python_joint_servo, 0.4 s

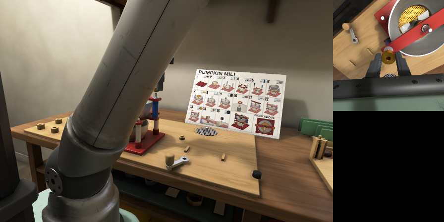R joints -84 -33 -56 113 -27 87 -116, 361 -4 1032, 1 0 -100, 49 87 0, 29. Torso joints 358. Base. Camera -199 -274 1117, 89 37 -26, 39 -92 5
arm.servo_j([-1.470, -0.581, -0.977, 1.972, -0.478, 1.523, -2.027])
arm.gripper.move(0.029)
torso.move(0.358)
base.move(0.000, 0.000, 0.000)

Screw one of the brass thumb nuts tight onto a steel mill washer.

arm.servo_j([-1.469, -0.583, -0.988, 1.997, -0.484, 1.496, -2.024])
arm.gripper.move(0.000)
